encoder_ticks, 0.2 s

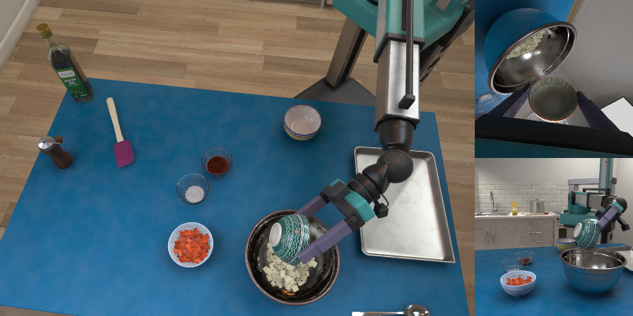R joints -39 88 201 -65 -46 122, 858 438 1067, 94 -7 -34, 30 64 70, 110. Torso joints 665. Camera 1079 509 1826, -29 -36 -89, -79 62 0
1599,3047,201,1313,1520,3434,110,665

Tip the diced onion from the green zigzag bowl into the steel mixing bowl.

1621,3088,176,1512,1521,3352,101,665
